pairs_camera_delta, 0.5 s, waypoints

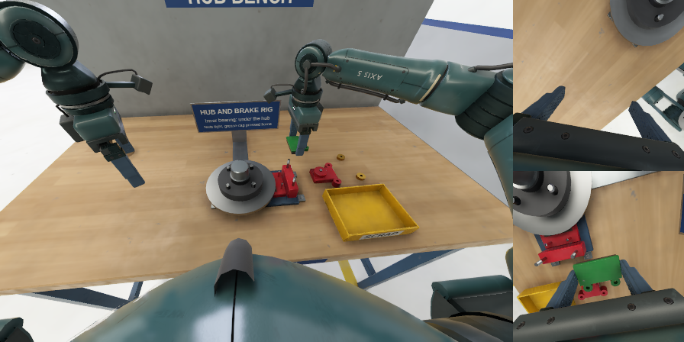R 116 -83 499, 0 69 72, -10 -72 69, 70. L -260 -18 356, 0 70 72, 57 59 -57, 110. Base. Head -5 46. Camera 412, 0 -69 -72

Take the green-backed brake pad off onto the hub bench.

R: position x=+75 y=-39 z=+86 rotation rx=+0.2 ry=+0.2 rz=-0.2 grip=-11 | L: position x=+0 y=+0 z=+0
